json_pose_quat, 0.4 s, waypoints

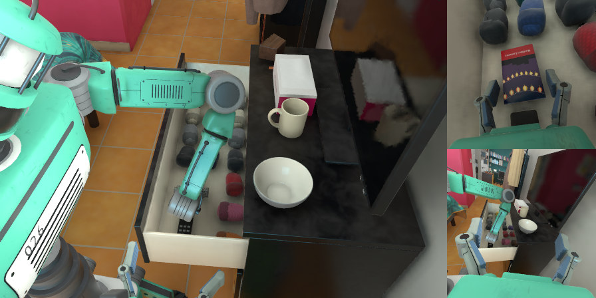R 377 -99 531, 18 98 -9, 98 -18 4, 116. L 275 391 21, -7 74 -67, 100 8 0, 82. Base. Camera 469 -336 1039, -9 67 -73, 99 16 3
{"right": {"position": [0.377, -0.099, 0.531], "rotation": [0.419, -0.559, -0.483, -0.527], "gripper": 0.116}, "left": {"position": [0.275, 0.391, 0.021], "rotation": [0.301, -0.618, -0.672, -0.274], "gripper": 0.082}, "base": [0.000, 0.000, 0.000]}

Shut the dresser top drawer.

{"left": {"position": [0.308, 0.447, 0.169], "rotation": [0.179, -0.623, -0.739, -0.184]}}
